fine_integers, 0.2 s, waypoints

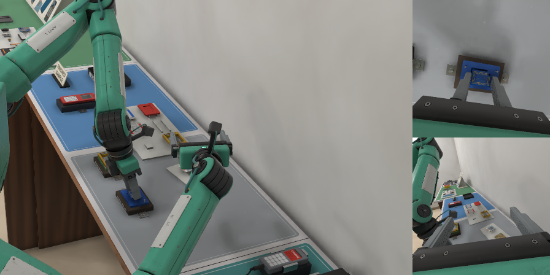R 604 112 262, -7 100 -7, 100 7 5, 110. L 453 197 44, 27 5 -96, 39 -92 7, 39. Base. Camera 453 -1234 1021, 11 87 -49, 99 -8 8
60400,11224,26228,-11817,-13318,-11628,11000,45275,19720,4373,30372,6263,4330,3927,0,0,0

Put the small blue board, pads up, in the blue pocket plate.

60407,11241,26217,-11809,-13321,-11637,11000,45335,19695,4045,30337,6264,4140,3622,-6,-12,1
